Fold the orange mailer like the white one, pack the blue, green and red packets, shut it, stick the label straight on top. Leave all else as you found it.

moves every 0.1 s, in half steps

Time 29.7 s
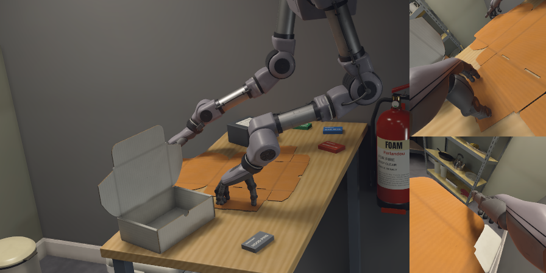C520 R454709761493598481401495511000t565596580i524580605m505584611r486579606l467569592e552624759 L505699658500600506588502452075t516499624i525409625m505408626r485409622l463409608e597620656

R516532496499500494500 L512526501t498493500
R531510493501500494500
R535490490499498494500
R525472491
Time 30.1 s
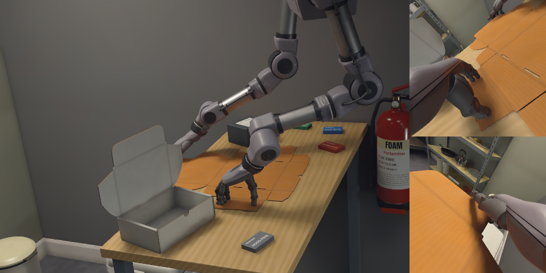C520 R460710759497598481401499511000t565596580i524580605m505584611r486579606l467569592e554624758 L505699658500600506588503452075t516498624i525409625m505407626r485409622l463409608e597620655

R512462497498498498500
R510458499496498500500 Lm500501501
R506456499
R506456499496498502500 Lt497493501m500501501
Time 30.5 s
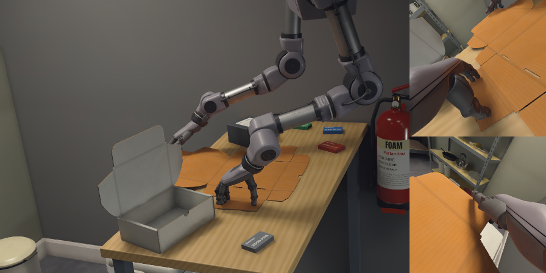C520 R461701758497598479400499510000t565596580i524581605m505584611r486579606l467569592e561625758 L505700658500600506588503452075t515498624i525409625m505407625r485409622l463409608e597620655

R510446499494496503500i500498500 Lt497492501
R518430498492492503500 Lm500502501
R526418495488488505500
R533414492487486507500
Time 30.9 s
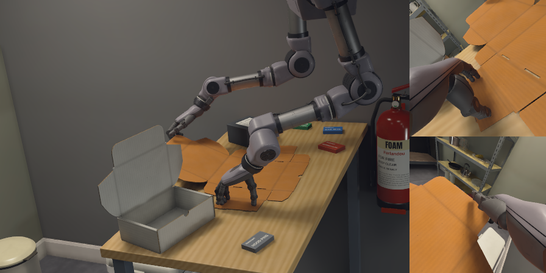C520 R465685757495596472400496503000t565596580i524581605m505584611r486579606l467569592e569625760 L505699658501600506588502453075t515498624i525409625m505408625r485409622l463409608e597620655

R541416490487484507500
R547416487485480510500
R555422486485478512500i500498499 Lm500503501
R564428481483478514500
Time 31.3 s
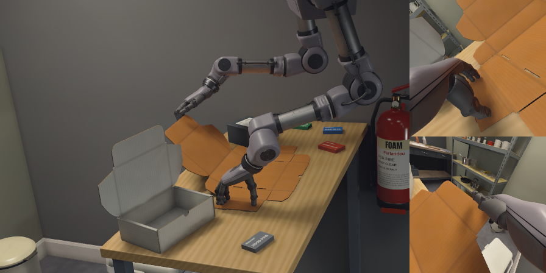C520 R475667753492592462401487490000t565596580i524580605m505584611r486579606l467569592e581623766 L505699658501600506588502453075t515499624i525409625m505408625r485409622l463409608e597620655

R570434479484478516500 Lt498491501
R572438478486478516500
R576446476486480516500
R580456474484480516500
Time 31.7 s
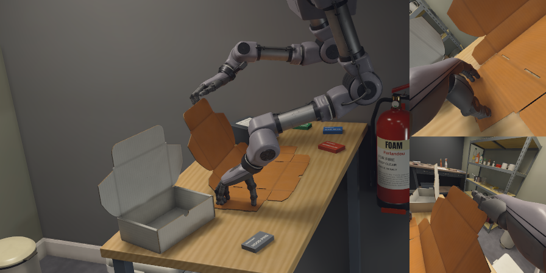C520 R491654747488586451407473476000t565596580i524580605m505584611r486579606l467569592e598618775 L505699658501600506588502453075t515498625i525409625m505408625r485409622l463409608e597620655

R585466471486482516500 Lm500503501
R589472471488484515500 Lm500504501
R591482468488484515500
R591488468489484513500i500499500 Lt497491501
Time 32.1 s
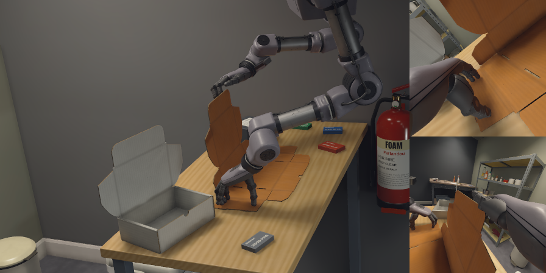C520 R510648740484580442414460468000t565596580i524580605m505584611r486579606l467569592e615607782 L505699658501600506588502452075t515498625i525409625m505408625r485409622l463409608e597620656

R593498468491486511500i500499500 Lm500504501
R591510468493488509500i500501500 Lt498490500
R593518468496488504500i500501500 Lt499495500i500501500m500502500
R591524468498488502500 Lt500494500i500503500
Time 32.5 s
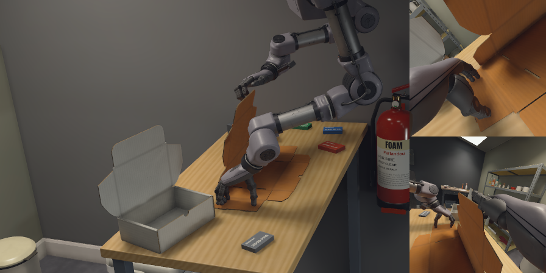C520 R529650733485577438420454462000t565596580i524581605m505584611r486579606l467569592e628595781 L505700658501600506588502453075t515498624i524410625m505407625r485409622l463409608e597620656

R580538476500484500500i500499500 Lt500489501i500505501m500504500
R569558485504476496500 Lt500491501
R538572498507470491500 Lt500493500i500501500m500503500
R501580508511468487500 Lt500496500i500498500m500503501
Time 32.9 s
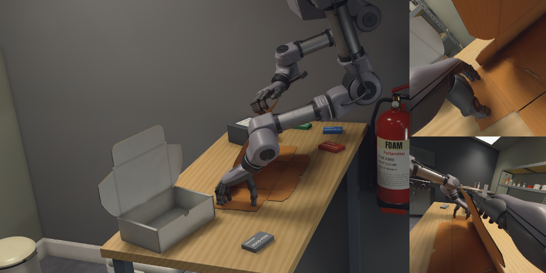C520 R541663730499580439426458447000t565595580i524580605m505584611r486579606l467569592e630594780 L505700658502600506588501452073t515498624i524413626m505407624r485409622l463409608e597620656

R473576513513470487500 Lt500497500
R463566514513474487500 Li500498500
R463558514513478489500 Lt500497501i500498500m500502501
R463552512511480493500i500499501 L512524501
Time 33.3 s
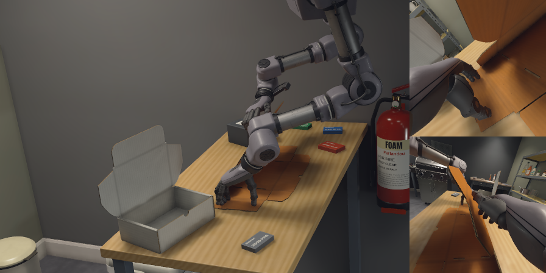C520 R534677733517584448435470430000t565596580i524580605m505584611r486579606l467569592e614609778 L505700658501600506588502452075t515499624i524410626m505408624r485409622l463409608e597620656

R463552512512482495500 Lt500497501m500501501
R465550512510482495500
R467550509508484495500 L512526501
R467550509508486497500 Lt500495501i500501500m500502501
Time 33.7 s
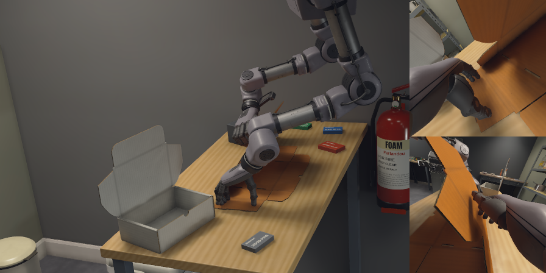C520 R526688736526586456443476421000t565596580i524580605m505584611r486579606l467569592e599617775 L504700658501600506588502452075t515499624i524410626m505408624r485409622l463409608e597620656

R471546509508488499500 Lt500493501i500502500
R477538506506490501500
R486526505504494500500i500501500
hold
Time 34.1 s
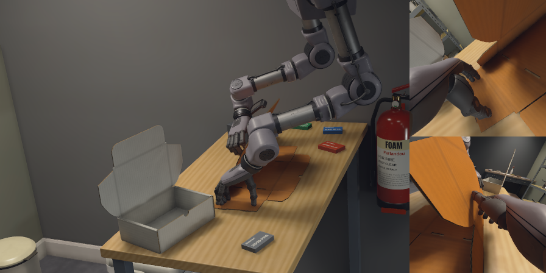C520 R521695737529587460448479417000t565596580i524580605m505584611r486579606l467569592e588621773 L504700658501600506588502452074t516499624i524412626m505408625r485409622l463409608e597620656

hold
hold
Ri500502501m500501501
Rt498502499i501516509m500511506r500504503l500501500
Rt497503498i503538508m500534509r498522508l498510505
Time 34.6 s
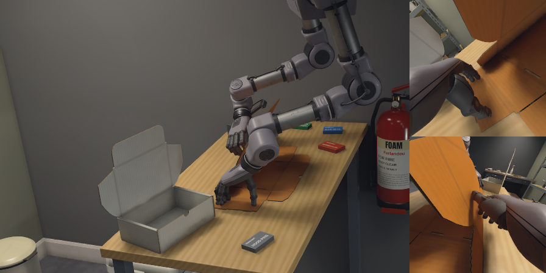C520 R521695737529587460448479417000t564596580i524585608m505588614r486580607l467569592e588621773 L504700658501600506588502452074t515499624i524412626m505408625r485409622l463409608e597620656

Rt494506496i505552495m500554498r496547503l494529507
Ri504542485m500552485r495551493l491544497
R504502500500498500500m500528487r496537486l492538489
Rt498501499i501507494m500510492r498517489l496520489
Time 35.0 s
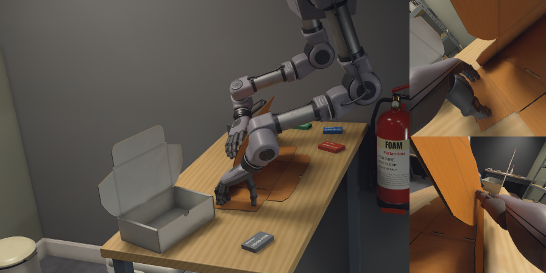C520 R521695737529587460449479417027t558602576i530640601m505649607r481636605l458614592e588621773 L505700658501600506588502452074t516499624i524412626m505408625r485409622l463409608e597620656

R502500500t500500501i500499500r499507494
Rt500495506i499491508m500472517r501491507l500500501
Rt496488513i498485513m500417514r506442520l505476515
Rt488483516i497475518m500396472r509402493l514432508
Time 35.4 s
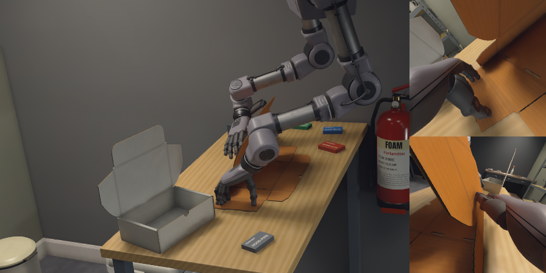C520 R521695737529587460449479417009t554598582i529632608m505612625r482621615l458613594e588621773 L505700658501600506588502452074t516499624i524412626m505408625r485409622l463409608e597620656

Rt479481513m500427443r507415450l516421472
Rt483485509m500473452r502459440l510449453
Rt489491503i499493503l502485465
Rt496496501i499494502m500500493
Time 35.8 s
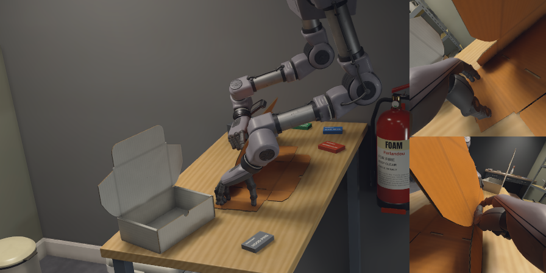C520 R521694737529587460449479417000t534579595i527615619m505539570r489537561l473536560e588621773 L505700658501600506588502452074t515499624i524412626m505408625r485409622l463409608e597620656

Rt498498500i499494503m500501494l500500495
R510504499502502502500t498499500i499494503l500501496
R520508496505508506500i499493503
R527512493507512507500i499494502
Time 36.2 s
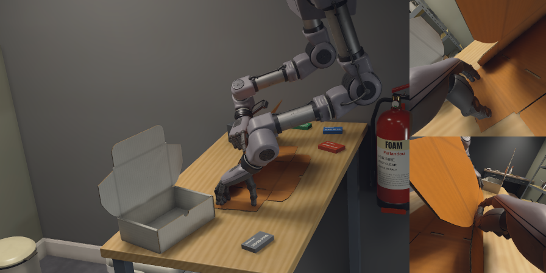C520 R522695737526588460447479418000t531577594i527613621m505540564r489537559l473536555e591621773 L505700658501600506588502452074t515499624i524412626m505408625r485409622l463409608e597620656

R529512491509512507500t501500500i499494502
R523508494507508505500i499493502
hold
R508504499502500500500t501501500i499493502
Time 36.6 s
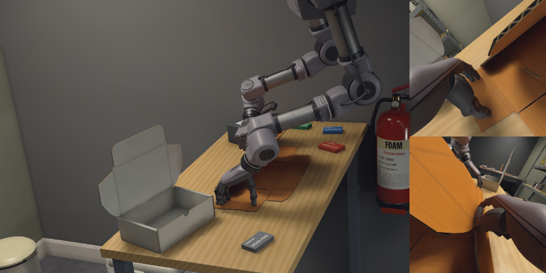C520 R525696735520590462442480421000t532577594i527611621m505540564r489537559l473536555e597619770 L505700658501600506588502452074t515499624i524412626m505408625r485409622l463409608e597620656

hold
hold
R508508499
R510518497
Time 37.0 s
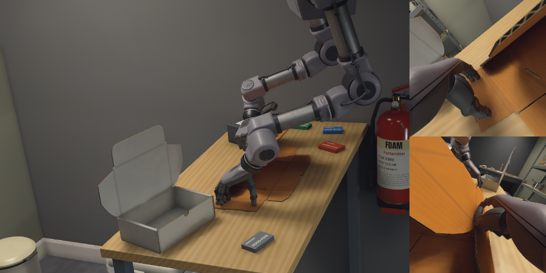C520 R525697735520590462442480421000t533578594i527611621m505540564r489537559l473536555e597619770 L505700658501600506588502452074t515499624i524412626m505408625r485409622l463409608e597620656

R510524497i499493503
R512524497i499492503
R514524497t500499501
R514524499t500498502i499489504
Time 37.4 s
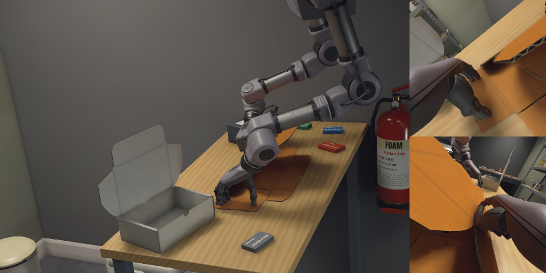C520 R525699735519590460442478422000t533580592i527613620m505540564r489537559l473536555e596619770 L504700658501600506588502452075t515500624i524412626m505409624r485409622l463409608e597620656

R514522499
R514520497t500496504
R514520497i499487505
R514520497t500495505
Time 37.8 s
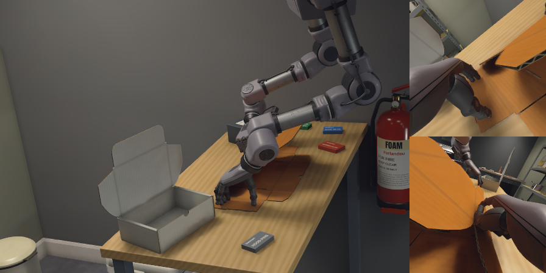C520 R525700735519590460442477422000t533580592i527614620m505540564r489537559l473536555e596619770 L504700658501600506588502452075t515500624i524412626m505409624r485409622l463409608e597620656

R514520497i499486505
R514520497t499495506i498485505
R514522497i498484505
Rt499495506
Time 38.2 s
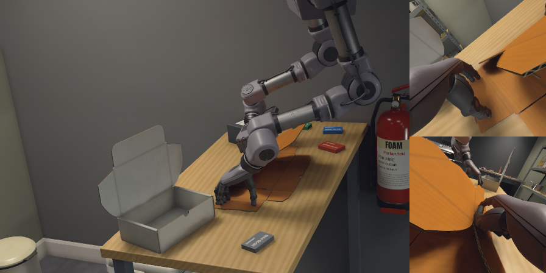C520 R525700735518589459442476422000t532579593i527613620m505540564r489537559l473536555e596619770 L504700658501600506588502452075t515500624i524412626m505409624r485409622l463409608e597620656

Ri498484505
R516522496t500495505i498483505
hold
hold
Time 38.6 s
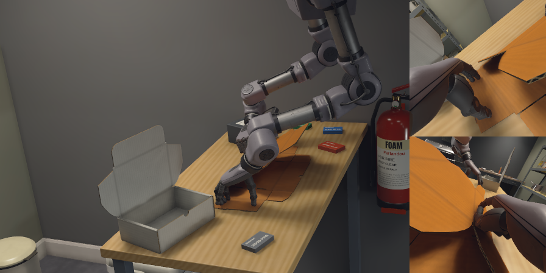C520 R525700734518589459442476422000t532578594i527612620m505540564r489537559l473536555e595619770 L504700658501600506588502452075t515500624i524412626m505409624r485409622l463409608e597620656

Rt501496505i498483505
R516522496
Rt501496504i498482506
R516522496
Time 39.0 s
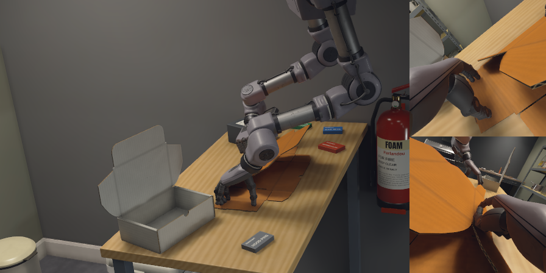C520 R525700734518589459442476422000t533577596i527611621m505540564r489537559l473536555e595619770 L504700658501600506588502452075t515500624i524412626m505409624r485409622l463409608e597620656

hold
hold
R516524496t500498502i498484505
hold
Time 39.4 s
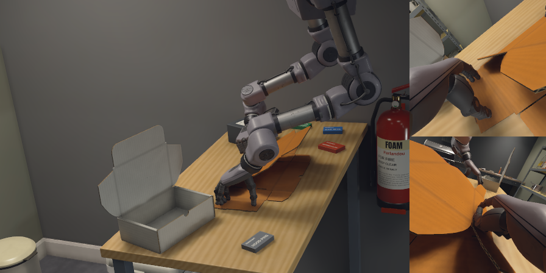C520 R525700734518589459442476422000t533577596i527611621m505540564r489537559l473536555e595620770 L504700658501600506588502452075t515500624i524412626m505409624r485409622l463409608e597620656

Rt500498501i498484504
Rt500499501
hold
R516522496i498483504
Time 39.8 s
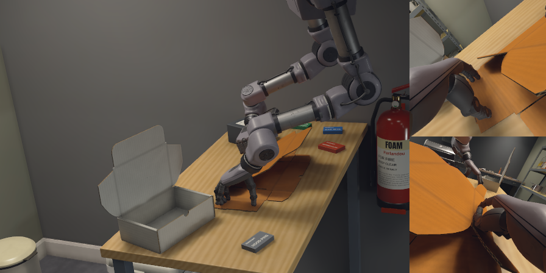C520 R525701734518589459442476422000t533577595i527611621m505540564r489537559l473536555e595620770 L504700658501600506588502452075t515500624i524412626m505409624r485409622l463409608e597620656

Rt500499501i498482505
hold
Rt500500501
Rt501500500
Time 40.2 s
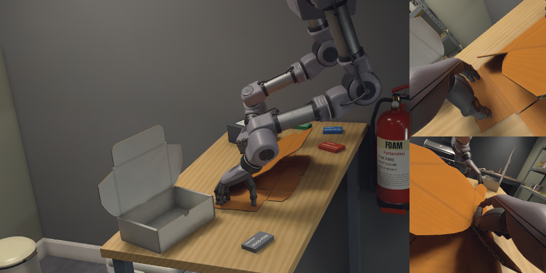C520 R525701734518589459442476422000t533577596i527611621m505540564r489537559l473536555e595620770 L504700658501600506588502452075t515500624i524412626m505409624r485409622l463409608e597620656

hold
hold
R510508501511496493500t500501500i498481505
R502492504511492489500
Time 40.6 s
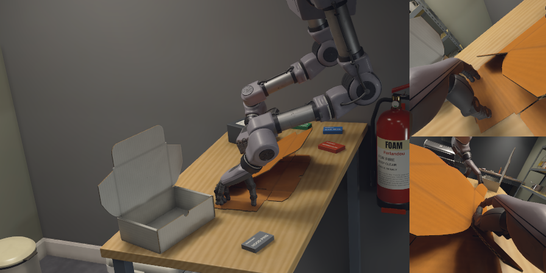C520 R525700734519589459442476422000t534577595i526610621m505540564r489537559l473536555e595620770 L504700658501600506588502452074t515500624i524412626m505409624r485409622l463409608e597620656

R485478510509484487500t499501499
R468470517503472488500
R452476519497466492500i499488502
R444488520492464497500i499494501
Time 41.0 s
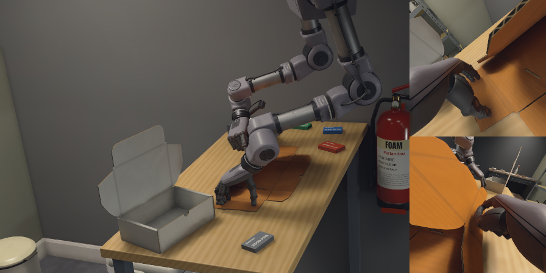C520 R519695737531588464455480413000t533578595i525593626m505540564r489537559l473536555e584623772 L505700658501600506588502452074t515499625i524412626m505408625r485409622l463409608e597620656

R442504518484466504500i500501500
R441514516481470510500i501511498
R449518515481476510500i501514497
R459518512485482508500i501511497
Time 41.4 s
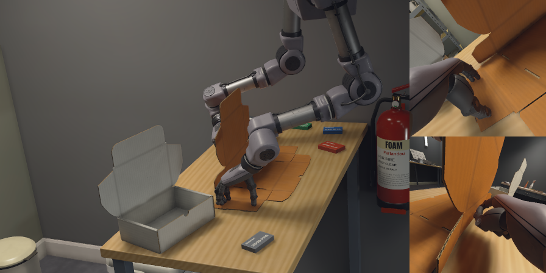C520 R507697740535585460477466409000t533578594i525601624m505540564r489537559l473536555e560624774 L505700658501600506588502452074t515499625i524412626m505408625r485409622l463409608e597620656

R477512508490490505500i501509497
R492506503
hold
hold
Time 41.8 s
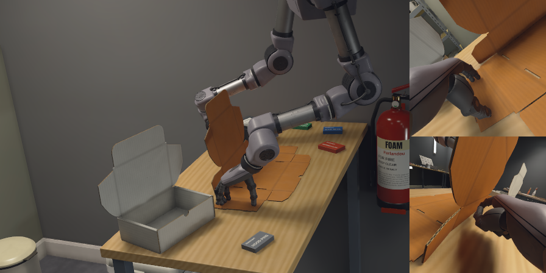C520 R503698741535584458482462409000t533578594i526609621m505540564r489537559l473536555e553623775 L505700658501600506588502452074t515499625i524412626m505408625r485409622l463409608e597620656

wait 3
R504502502
hold
R504502502
hold
hold
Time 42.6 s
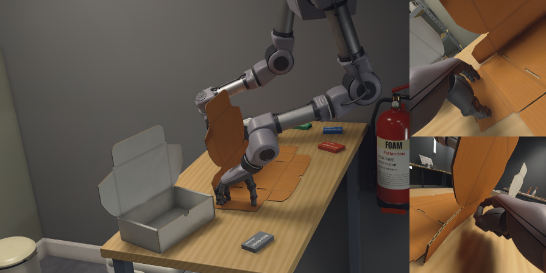C520 R504698741535584458482462409000t533578594i526610621m505540564r489537559l473536555e553623775 L505700658501600506588502452074t515499625i524412626m505408625r485409622l463409608e597620656

R503502512506494495500 L510504501502504500500
R504502522511488491500 L506486501502508500500
R503500530515484488500 L490482501500518500500t500496500
R502502534519480486500 L476490499496530500500t499504499i500497500m500499500
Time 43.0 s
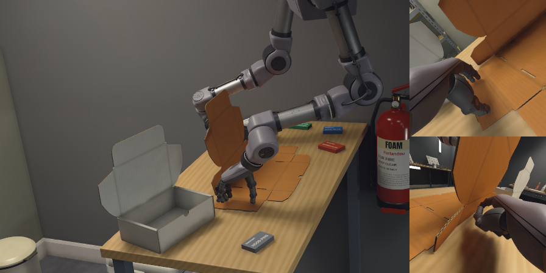C520 R505699746543584467487469406000t533578594i526610621m505540564r489537559l473536555e550623774 L505697658503600505584501446067t516493625i524412626m505410625r485409622l463409608e596621654

R502502536520478484500 L472498501494534501500
R502502522513486489500 L482500500496522498500
L496502500498508498500t500502500
hold
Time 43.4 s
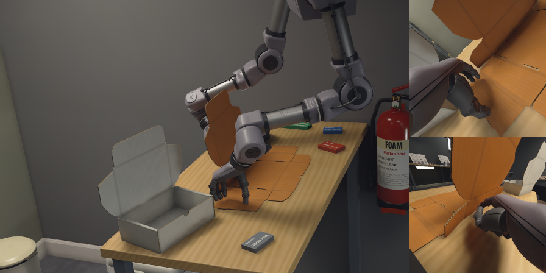C520 R505699751552583479495479402000t533578594i526610621m505540564r489537559l473536555e544621773 L501697658504600501574498433073t515497624i525409626m505408625r485409622l463409608e590622653

R500500500
hold
R500500502502498500500 L496498500500502500500
R499502508504496496500 L486496499496508498500
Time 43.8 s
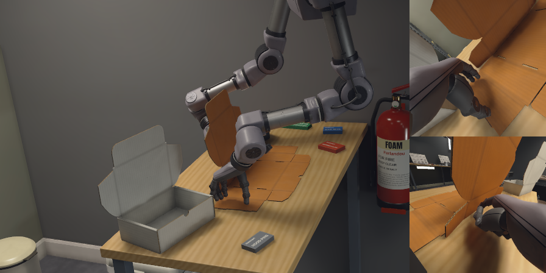C520 R506699751552583480495480402000t533578594i526610621m505540564r489537559l473536555e544621773 L501697658504600501573498432074t515498624i525409626m505408625r485409622l463409608e590622653

R499502512507492493500 L474494499494516499500
R502500516509490493500 L470496501494526499500
R509500511507492493500 L474500501492532497500
R507500505506496495500 L474502501492534497500
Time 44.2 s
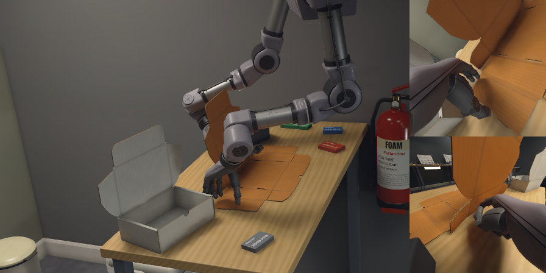C520 R507699754557581488500485401000t533578594i526610621m505540564r489537559l473536555e541621772 L496696658505600495560493420074t515498624i525409626m505408625r485409622l463409608e581624653

R500500502502498498500 L474504503494534497500
L484514500496524498500
R502502500 L496520498498512500500
R510502497 L510514497
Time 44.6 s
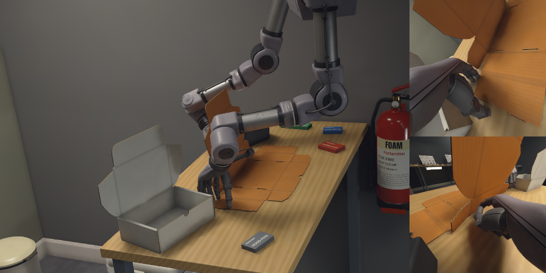C520 R507699755558581489501486401000t533578594i526610621m505540564r489537559l473536555e540620771 L492698658504600491545490411074t515498624i524409626m505408625r485409622l463409608e573625653

R515502492 L515506490
R522500484 L522506484
R526500477 L526506477498500498500i500502500
R525502473 L527506473498502498500i500504500
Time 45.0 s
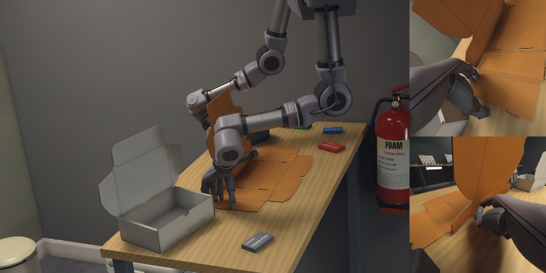C520 R511699752558581489501486401000t533578594i526610621m505540564r489537559l473536555e546622770 L495699655504600491544491411076t515498624i525405625m505408625r485409622l463409608e576625650

R526502475500502500500 L525506473
R526500475 L525506473i499506500
R526500475i500501500 L525506473
R525502473 L525504471i499506501
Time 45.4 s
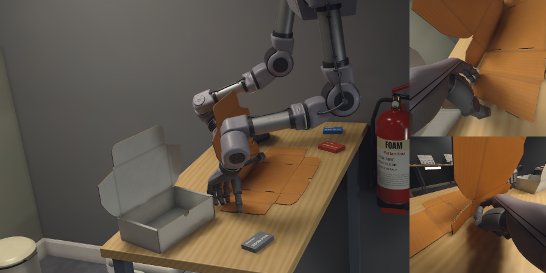C520 R516699746558581488500486401000t533578594i526610621m505540564r489537559l473536555e552624767 L499699650504600492544491410075t515498624i525407625m505408625r485409622l463409608e580624645

R526502475500502500500 L525504471498502498500i499506501
R526500475 L523504473i499506501
R522500478 L522506476
R511500487 L514506484
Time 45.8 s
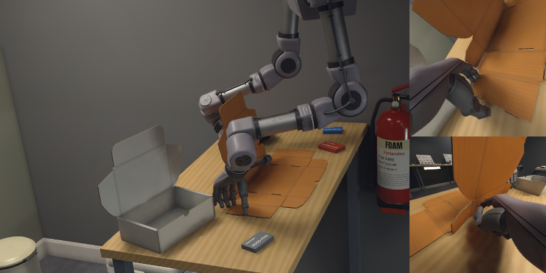C520 R521699741558581488499486401000t533578594i526610621m505540564r489537559l473536555e558625763 L503699645504600492543491410075t515498624i525408625m505408625r485409622l463409608e584623639

hold
Li499506500m500501500
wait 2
Li499506501
hold
R500500498
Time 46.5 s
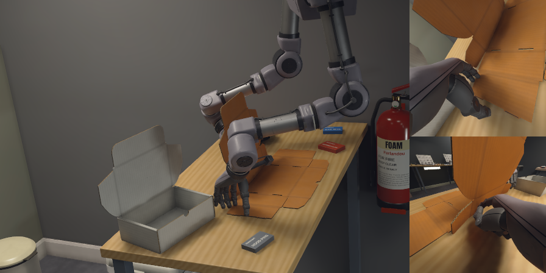C520 R521699740558581488499486401000t533578594i526610621m505540564r489537559l473536555e559625763 L504699644504600492543491410074t515498624i525409625m505408625r485409622l463409608e584622638

hold
hold
hold
R515500490500502500500 L504504496497508494500
R530502481500504500500 L503502492501518490500i499506501
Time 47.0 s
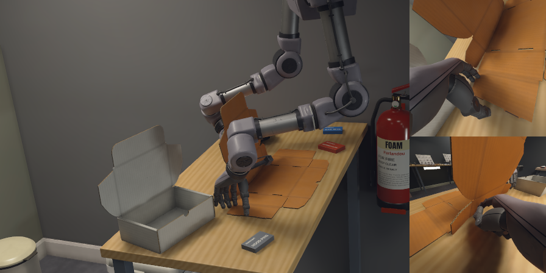C520 R522699740558581488499486401000t533578594i526610621m505540564r489537559l473536555e560625762 L504699644505600492540491409074t515498624i524409626m505408625r485409622l463409608e583623638

R534502474 L503502490503522488500
R528502475 L505502489501520488500
R522500476 L512504485i500501500
R523500471 L524504475500504498500
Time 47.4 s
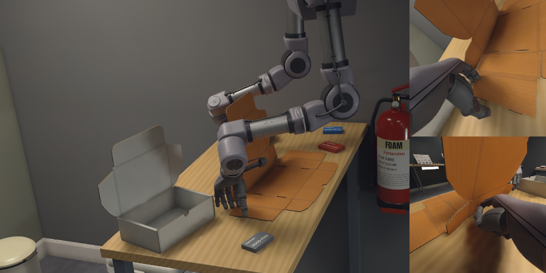C520 R528699734557581487497486401000t533578594i526610621m505540564r489537559l473536555e566625759 L505699642511599493527490404072t515498624i524413626m505408625r485409622l463409608e578623635

R525500471 L529504469i500500499
R525500471 L525504471i500499500
R521500474500502500500 L523504473i500499500
R523500473 L525504471i500499500
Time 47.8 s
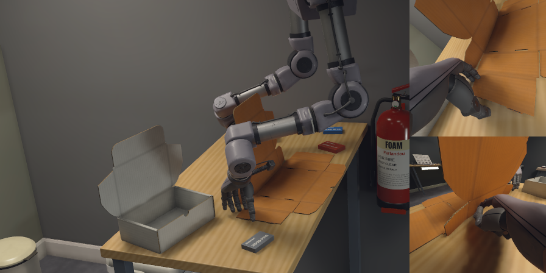C520 R533699728557581487497486401000t533578594i526610621m505540564r489537559l473536555e571624754 L510699636511599493527490404074t515498624i524411626m505407625r485409622l463409608e582621629

R523500473 L527504469498500498500i500499500
R523500473 L525504471i500499500
R514500484 L523504471m500503500
L523504473i500499500m500504500
